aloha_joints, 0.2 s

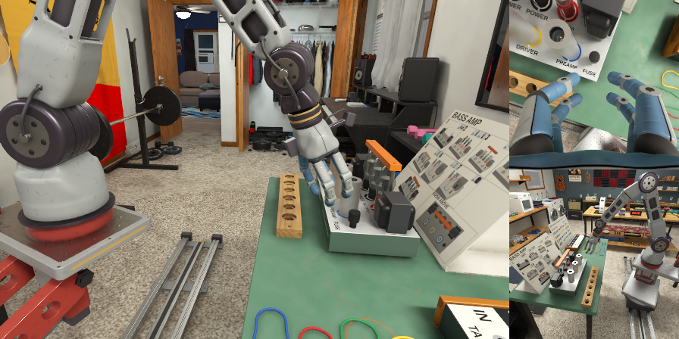R joints 66 20 122 17 18 55, 533 -482 149, 23 -30 -93, -73 -68 4, 40, tips 19 -28 147, 18 28 147, -18 27 147, -18 -28 147. Torso joints 385. Camera -29 -609 391, 83 44 -34, 47 -88 1
[1.147, 0.345, 2.124, 0.302, 0.306, 0.964, 0.31, 0.019, -0.028, 0.147, 0.018, 0.028, 0.147, -0.018, 0.027, 0.147, -0.018, -0.028, 0.147, 0.385]

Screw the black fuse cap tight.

[1.150, 0.188, 2.272, 0.409, 0.221, 0.847, 0.45, 0.019, -0.037, 0.147, 0.018, 0.037, 0.147, -0.018, 0.038, 0.147, -0.018, -0.038, 0.147, 0.385]
